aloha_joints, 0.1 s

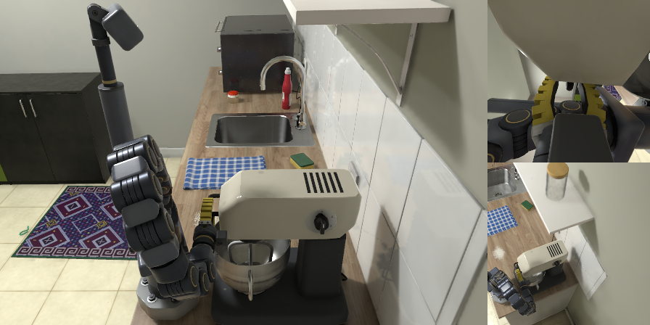R joints 84 12 9 35 14 30 -75, 114 -53 289, 34 94 0, -1 1 -100, 33. Camera -9 -699 819, 26 81 -52, 95 -32 -2
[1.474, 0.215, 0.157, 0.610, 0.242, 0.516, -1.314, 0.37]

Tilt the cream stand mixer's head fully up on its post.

[1.474, 0.215, 0.157, 0.610, 0.242, 0.516, -1.314, 0.00]
